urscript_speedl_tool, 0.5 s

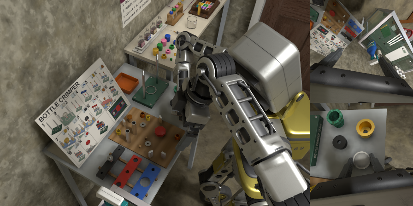R 144 1141 857, 13 85 51, 97 0 -24, 49. L 59 603 415, -29 96 0, 3 1 -100, 110. Base. Camera 1953, 0 78 63, 100 0 0

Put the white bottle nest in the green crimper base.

speedl(in_tool([0.108, -0.168, 0.022, 0.55, 0.00, -0.90]), a=5) # right
rq_move(167) # right
speedl(in_tool([0.000, 0.000, 0.000, 0.00, 0.00, 0.00]), a=5) # left
rq_move(0) # left
set_base([0.000, 0.000, 0.000])
